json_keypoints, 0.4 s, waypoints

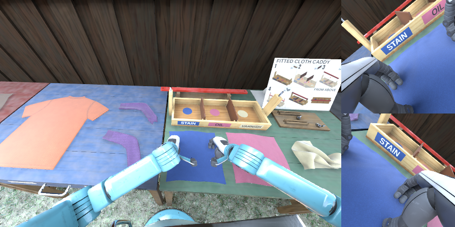R 378 -225 815, 2 11 -99, 99 -12 1, 45, tips 16 17 124, 21 77 125, 4 76 124. L 398 -54 815, -1 -11 -99, -99 12 -1, 45, tips 15 -17 124, 22 -76 126, 4 -76 125. Base. Head -5 48. Camera 142 -6 1370, 67 -5 -74, -8 -100 0
{"right": {"points": [376.0, -237.2, 934.1, 346.2, -220.6, 814.6, 410.4, -228.4, 815.0], "thumb": [15.5, 16.8, 124.5], "index": [21.2, 76.9, 125.2], "middle": [4.2, 76.0, 124.2]}, "left": {"points": [398.7, -40.6, 934.4, 366.0, -49.7, 814.9, 430.0, -57.6, 815.4], "thumb": [14.6, -16.8, 124.4], "index": [21.5, -76.2, 125.8], "middle": [4.1, -76.4, 124.5]}, "base": [0.0, 0.0, 0.000], "head": [-0.081, 0.835]}

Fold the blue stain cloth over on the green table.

{"right": {"points": [376.2, -237.2, 929.2, 344.9, -220.5, 810.0, 409.4, -228.3, 809.7], "thumb": [15.5, 17.2, 124.6], "index": [20.3, 76.2, 125.4], "middle": [4.2, 77.1, 126.2]}, "left": {"points": [397.8, -40.8, 928.4, 364.9, -48.9, 808.8, 429.4, -56.3, 809.1], "thumb": [14.8, -16.6, 124.4], "index": [22.2, -76.0, 125.7], "middle": [4.0, -77.4, 126.4]}, "base": [0.1, -0.6, 0.000]}
